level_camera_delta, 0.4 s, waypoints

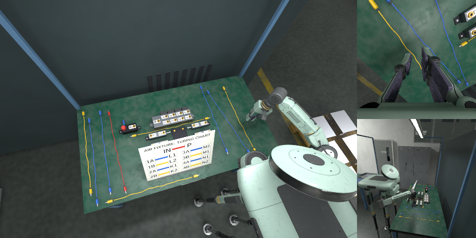R 534 1001 501, -14 99 -4, -96 -13 26, 20. Base. Camera 1189, 7 90 43, 100 -8 0

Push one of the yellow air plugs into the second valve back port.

R394545535492550506500 B500500500
